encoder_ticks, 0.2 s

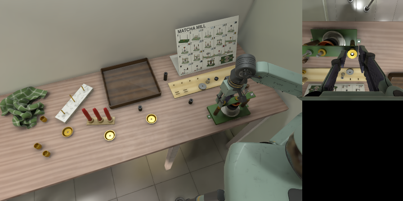R joints 51 106 -59 127 -58 103 -122, 528 94 162, 0 0 -100, -43 90 0, 32. Torso joints 612. Base. Camera 30 364 941, 50 8 -86, 14 -99 -1
2633,3257,1376,3494,1392,3220,664,32,612,0,0,2048

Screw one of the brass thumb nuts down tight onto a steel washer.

2633,3258,1376,3494,1393,3220,666,13,612,0,0,2048
